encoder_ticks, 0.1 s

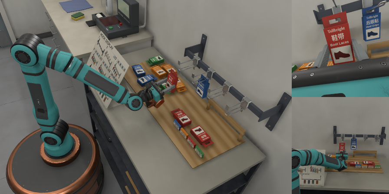R joints 49 -3 127 138 56 34, 597 -431 181, 95 -25 19, -25 -97 0, 56. Base. Camera -208 -1056 1031, 51 51 -69, 72 -69 3
2608,2016,3497,3615,2686,2439,56,0,0,2048

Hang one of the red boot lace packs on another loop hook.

2596,2040,3491,3678,2743,2393,47,0,0,2048
